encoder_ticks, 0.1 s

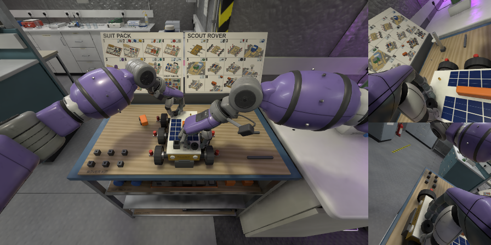R joints 111 46 -93 115 95 -50 -19, 428 -36 959, 1 -1 -100, 11 99 -1, 31, tips 15 24 124, 23 70 125, 6 70 125, -10 41 63. L joints 94 29 -65 85 69 -65 0, 594 38 958, 0 1 -100, -66 75 1, 18, tips 17 -30 124, 23 -62 125, 7 -63 125, -10 -41 60. Torso joints 437. Base. Head 0 45. Camera 165 0 1323, 71 0 -70, 0 -100 0
3306,2572,991,3353,3129,1474,1834,31,15,24,124,23,70,125,6,70,125,-10,41,63,3113,2383,1308,3014,2836,1309,2052,18,17,-30,124,23,-62,125,7,-63,125,-10,-41,60,437,0,0,2048,2049,2556

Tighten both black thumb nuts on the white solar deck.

3273,2501,1044,3215,3326,1316,1437,31,14,24,124,23,70,125,6,70,125,-10,40,66,3128,2339,1334,2872,3024,1257,1672,3,14,-40,121,23,-58,124,6,-59,124,-10,-42,57,437,0,0,2048,2049,2556
